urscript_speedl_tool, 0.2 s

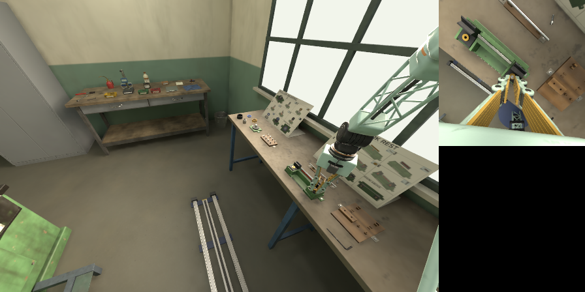R 508 650 458, 0 100 0, 78 0 -63, 13. Base. Camera 728, 0 63 78, 100 0 0

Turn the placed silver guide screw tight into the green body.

speedl(in_tool([-0.001, 0.011, 0.002, 0.00, 0.00, -1.08]), a=5)
rq_move(237)
set_base([0.000, 0.000, 0.00])
